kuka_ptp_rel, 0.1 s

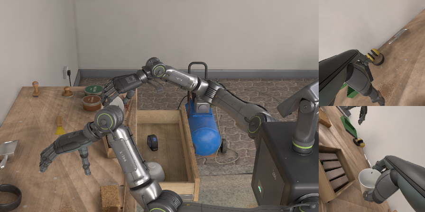R joints 31 78 101 -97 57 158, 679 -530 1018, 52 -8 -85, 71 60 37, 64, tips 19 16 148, 25 99 149, 5 96 149, -15 92 145, -33 95 130. L joints 82 -5 72 -5 -105 18, 802 -41 1054, 17 4 -99, -98 10 -16, 114, tips 18 13 147, 25 -124 148, 5 -124 149, -15 -125 145, -33 -123 122. Torso joints 534. Camera 568 1076 1895, -5 -88 -48, -100 4 2

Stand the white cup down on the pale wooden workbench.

R: PTP_REL {A1 1.37, A2 -0.59, A3 -3.23, A4 2.16, A5 2.62, A6 0.19}
R: GRIP(49.2)
